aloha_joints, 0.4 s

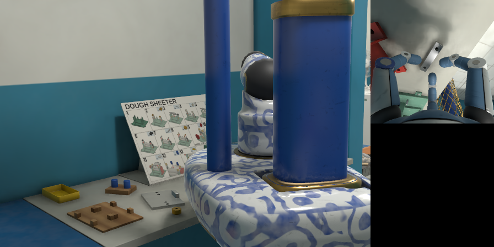R joints 10 82 -60 59 66 69 98, 558 -349 29, 0 0 -100, -94 -33 0, 38, tips 0 -32 135, 21 12 132, -21 12 132. Torso joints 589. Base. Camera -886 366 407, 97 -17 -15, -18 -98 -3
[0.180, 1.426, -1.044, 1.026, 1.152, 1.210, 1.713, 0.26, 0.000, -0.032, 0.135, 0.021, 0.012, 0.132, -0.021, 0.012, 0.132, 0.589, 0.000, 0.000, 0.000]

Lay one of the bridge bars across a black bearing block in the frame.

[0.181, 1.430, -1.042, 1.023, 1.154, 1.206, 1.713, 0.25, 0.000, -0.027, 0.133, 0.022, 0.013, 0.133, -0.022, 0.013, 0.132, 0.589, 0.000, 0.000, 0.000]
